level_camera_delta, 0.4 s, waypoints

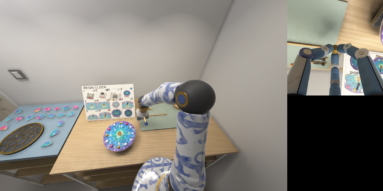R -18 623 478, -9 96 28, -97 -15 20, 10, tips 0 -13 146, 11 7 146, -12 6 146. Base. Camera 704, 0 64 77, 100 0 0

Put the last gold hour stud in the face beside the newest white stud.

R460477415500473500490t500510495i487492492m513493492 B500500500
